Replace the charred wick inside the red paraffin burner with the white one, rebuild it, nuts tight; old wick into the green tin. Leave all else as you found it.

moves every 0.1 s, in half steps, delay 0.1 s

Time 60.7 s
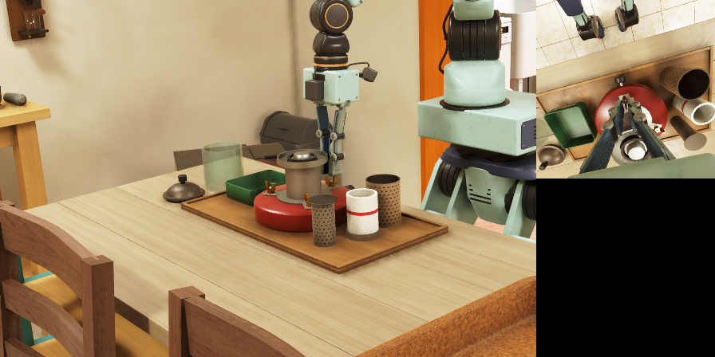C517 R523615644495600495558499419011e590489670

R501516502500496500500
R500514500500492500489
R500508500
hold
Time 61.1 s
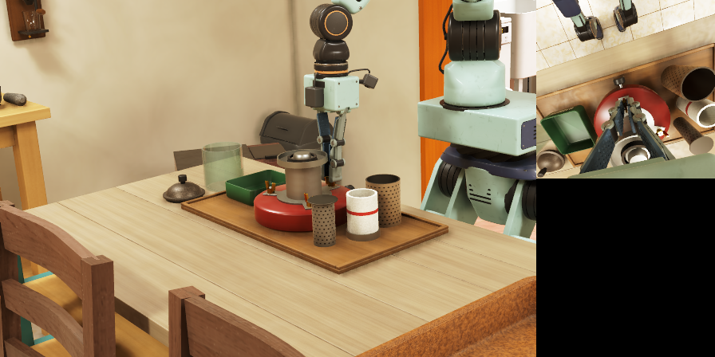C517 R523619644495600496559499419006e589490668

R502500499500498500500
hold
hold
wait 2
R502500499501470502500
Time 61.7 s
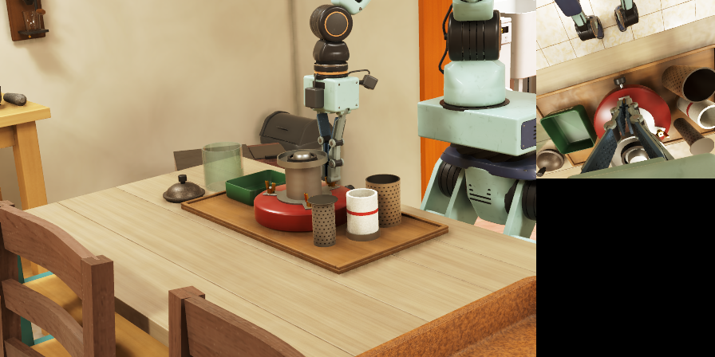C517 R523619645495600496560500420003e589490668

R502500499503438503500
R502500499504414505500
R502498499504398505500
R502498499505390506500
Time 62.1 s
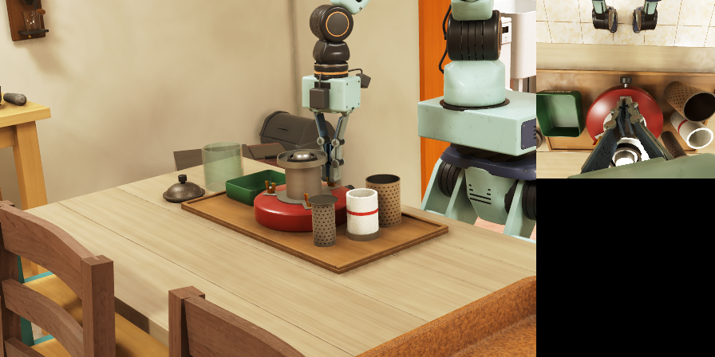C517 R523619645495600496586502449003e587489671

R502498499507390505500
R502498499507388505500
R502498499507388505500
R502498499506386508500
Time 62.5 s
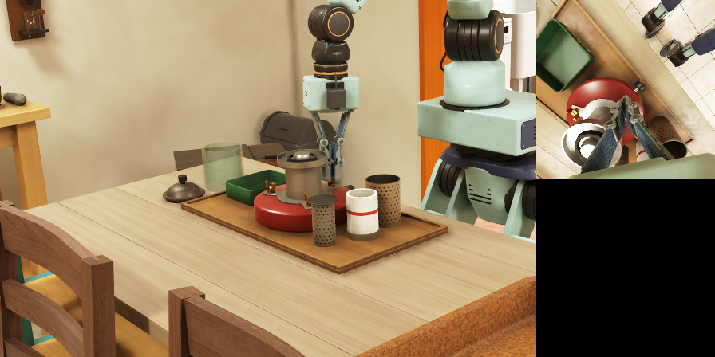C517 R523619645496600496596505528003e583488676

R502498499506388508500
R500498500505388506500
R500498500505388506500
R500498500504388507500
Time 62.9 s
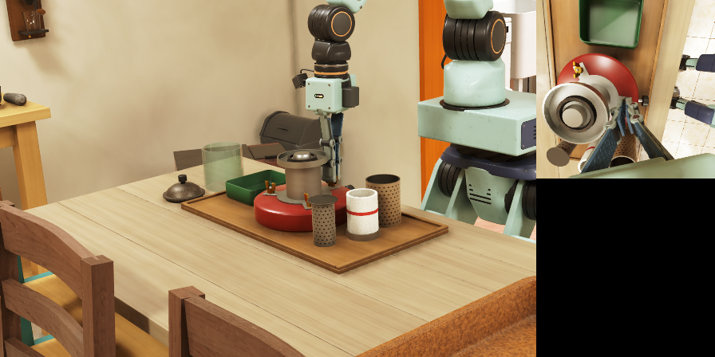C517 R523619645495600497543505590003e580488680

R500498500504388507500
R500498500505390506500
R500498500505390506500
R500498500505388506500
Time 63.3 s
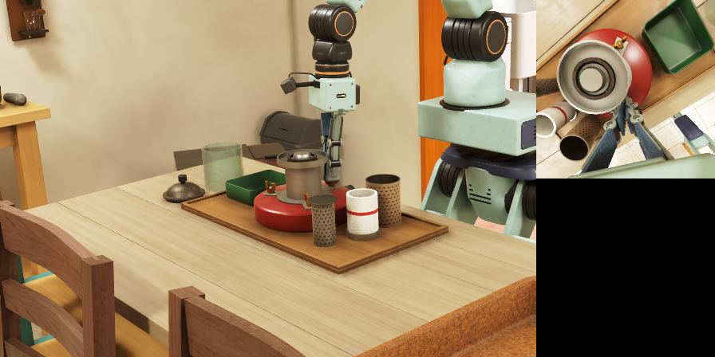C517 R523619645494600497461501592003e577487684

R499498498505390506500
R500498497505392506500
R500498497505390506500
R500498497505388506500
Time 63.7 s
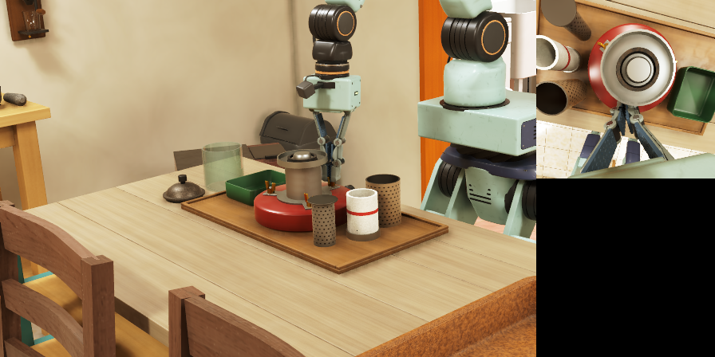C517 R523619645494600496406496533003e574487688

R500498497505388506500
R500498497506388508500
R502498499506390508500
R502498499506388508500
